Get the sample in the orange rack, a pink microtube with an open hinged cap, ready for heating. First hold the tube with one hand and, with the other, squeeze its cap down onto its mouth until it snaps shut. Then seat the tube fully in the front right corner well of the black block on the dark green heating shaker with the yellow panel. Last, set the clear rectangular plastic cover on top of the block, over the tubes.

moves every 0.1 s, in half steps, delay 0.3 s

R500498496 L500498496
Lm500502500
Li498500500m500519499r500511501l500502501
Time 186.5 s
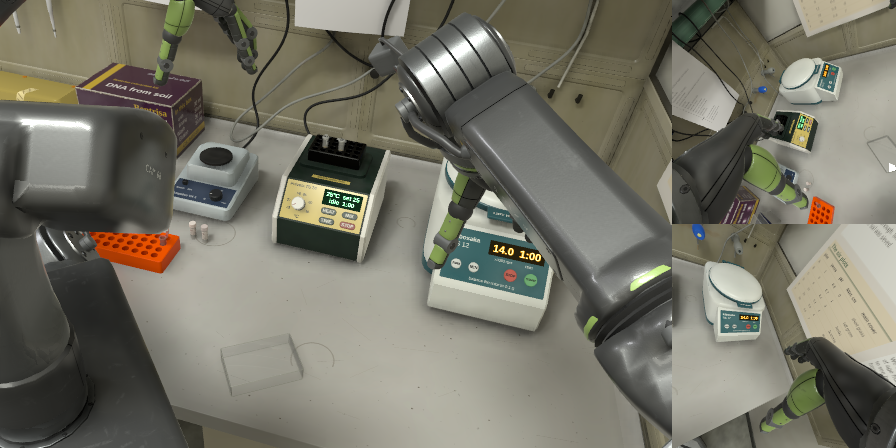C538 R549587361501600500585499552096t515488623i521606624m504606625r487607622l472604602e555556277 L472576424500600499415500448096t515512623i521394624m504394625r487393622l472396602e391576412

Li496500500m500544485r500542494l502524507
Li495500500m502555462r502563467l506554496
Lm502540457r503550448l507561468
Li498500500m502517470l505538455
Lm501504487l501511465
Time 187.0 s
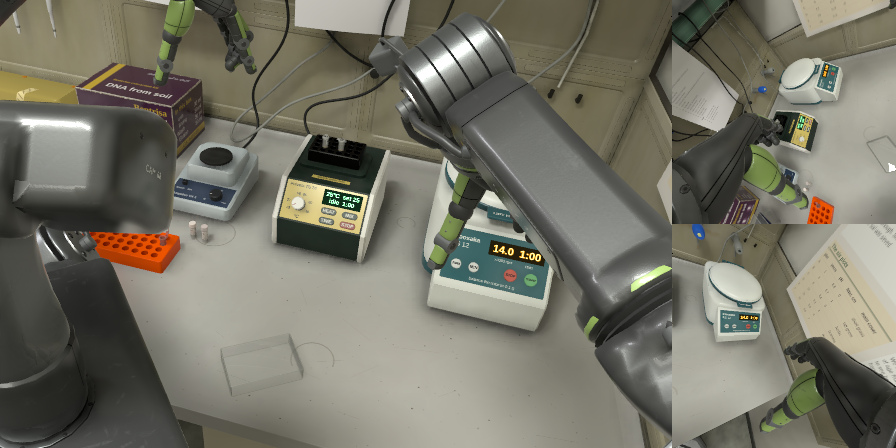C538 R549587361501600500585500552096t515488623i521606624m504606625r487607622l472604602e555556277 L472576424500600499415500448086t515512623i518395624m504429617r487424620l473412608e391576412

Lm500501494l500500486
L500498498t500499500i500501500m500500495r500499495l500499494
L500500500t500488501i500511501
L502502502t500486501i500513501
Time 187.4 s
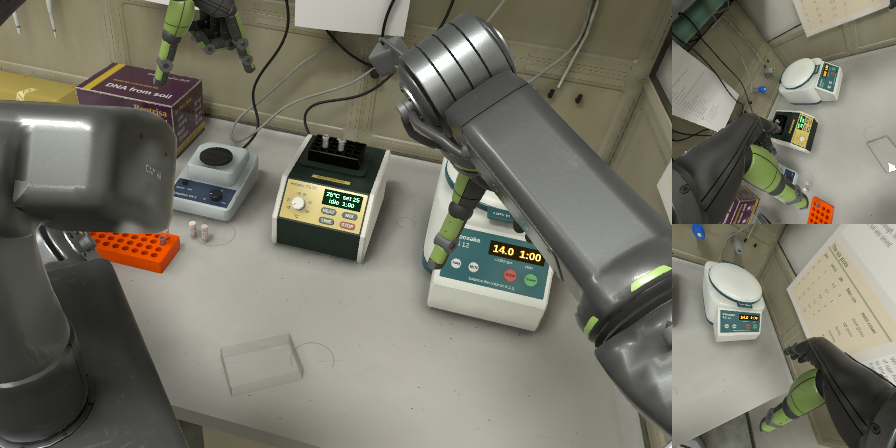C538 R549587361501600500585500552096t515488623i521606624m504606625r487607622l472604602e555556277 L472576424500600499415500448072t515512623i515395624m506456578r490460571l478462564e391576412

Lt500485501i500515501r500500499
Lt500487500i500514500
L500498498t500487500i500513500
Lt500487500i500512500
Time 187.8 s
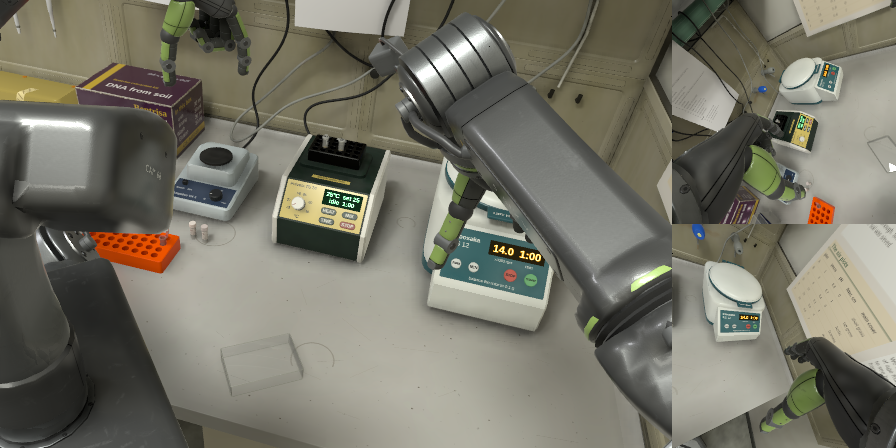C538 R549587361501600500585500552096t515488623i521606624m504606625r487607622l472604602e555556277 L472577425500600499415500448051t515498624i516409625m506456574r490459566l479461560e391576412

R500498498 Lt500489500i500512500
Lt500491500i500505500
Lt500493500i500505500
L500496494t500498500
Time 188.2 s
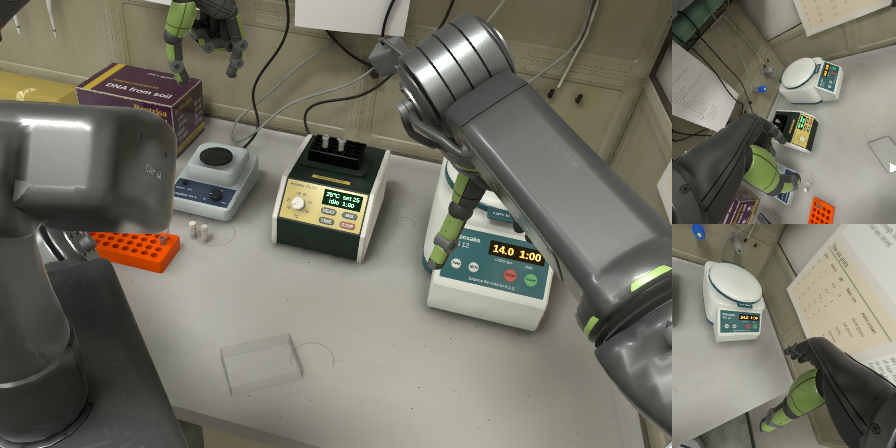C538 R549587361501600500585500552096t515488623i521606624m504606625r487607622l472604602e555556277 L472577425500600499415500448030t515484624i516423625m506456574r490460566l479461560e391576412

Lt500501500i500501500
Lt501491498i501510498m500500499r500500499l500499499
Lt500498500i500502500m500500501r500501500
Lt500490498i500509498m500500499r500500498l501500499
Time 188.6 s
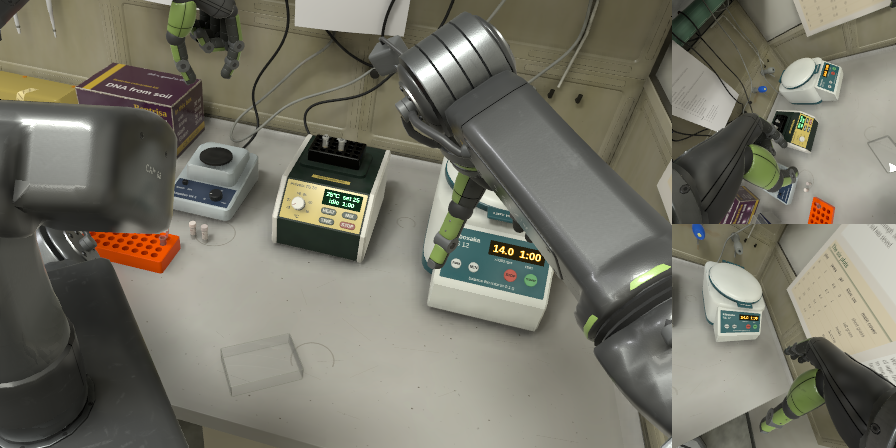C538 R549587361501600500585500552096t515488623i521606624m504606625r487607622l472604602e555556277 L472577424500600499415500448019t515477624i516429625m506457574r490460566l479461560e391576412

Lt499503501i499496501m500500501r500500501l501500501
L500498498r500500501
L502500500500498500500r500500501
L504506504502496500500e496498496
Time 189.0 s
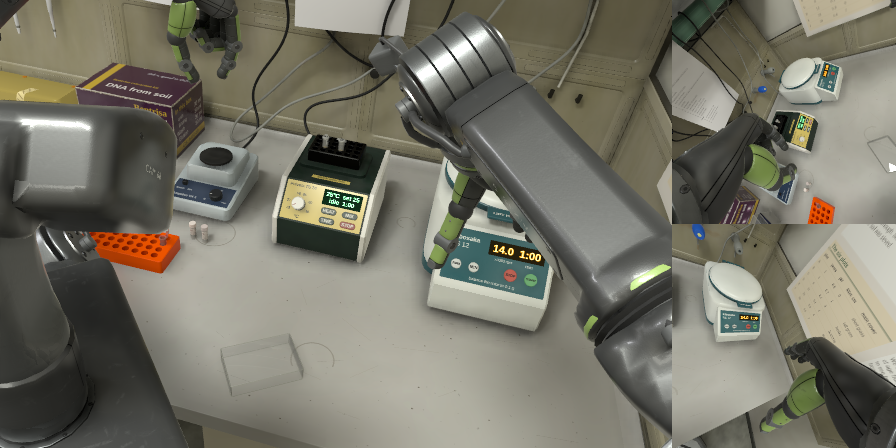C538 R549587361501600500585500552096t515488623i521606624m504606625r487607622l472604602e555556277 L472577424500600499415500448010t515471623i516436624m506457574r490460565l479461559e391576412

L506510508502492500500e492496492
L505512512502490500500e491496489
L505516518502490500500e491496487
L505522522502488498500e487496485
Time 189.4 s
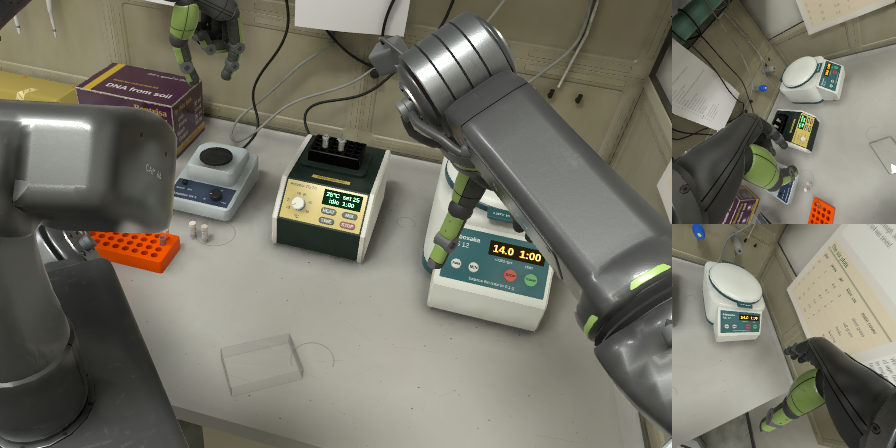C538 R549587361501600500585500552096t515488623i521606624m504606625r487607622l472604602e555556277 L472578426500600500416500445017t515475625i515431626m506457575r490460566l479461560e391575411

L503526526502486498500e485496483
L498530528502484498500e483496481
L494536532502482498500e481496477
L490540536502480498500e479496475
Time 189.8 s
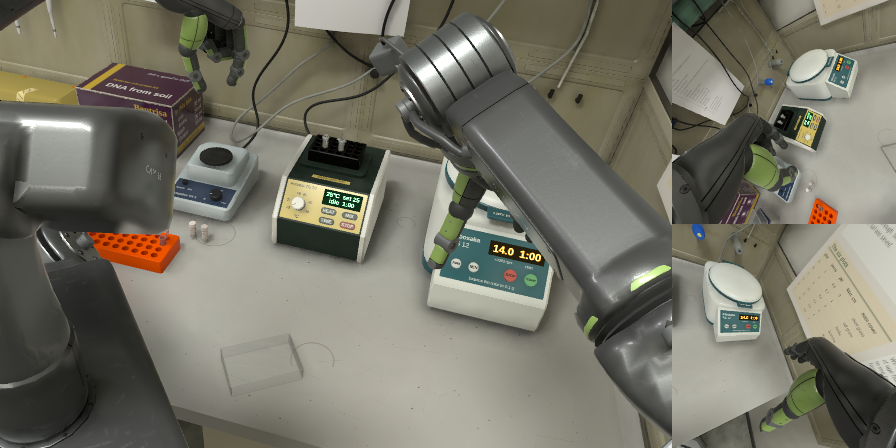C538 R549587361501600500585500552096t515488623i521606624m504606625r487607622l472604602e555556277 L473583430501600501421501439017t515476625i515431626m506457575r490460566l479461560e389575409

L486544535500480496500e477498473
L480548537500480496500e476500471
L472552537500480496500e474504469
L468558534500480494500e472506464
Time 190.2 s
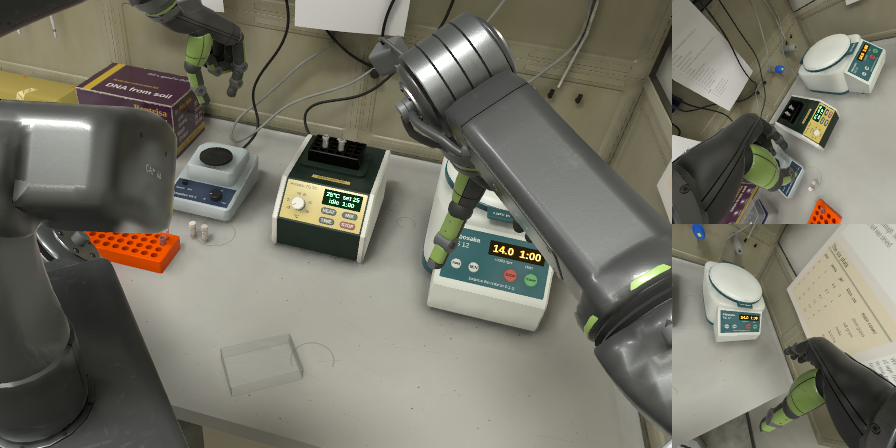C538 R549587361501600500585500552096t515488623i521606624m504606625r487607622l472604602e555556277 L472591438502600502430502429017t515476625i515431626m506457575r490460566l479461560e385573404

L462560530498480492500e470508462
L459562526498480492500e470510462
L457566520497480490500e470512460
L455568514495482488500e472516460
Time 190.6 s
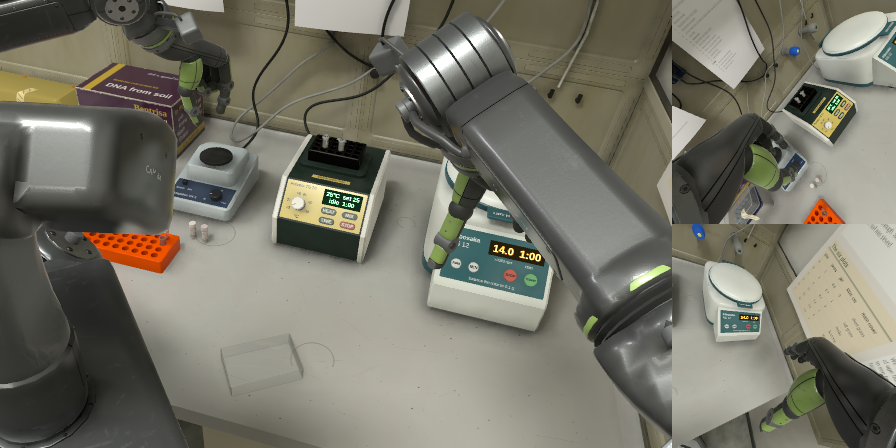C538 R549587361501600500585500552096t515488623i521606624m504606625r487607622l472604602e555556277 L465604447506600502442505419017t515476625i515431626m506457575r490460566l479461560e380574398

L456570508493482488500
L458570500493484488500
L462568492493484486500
L467564488491486483500
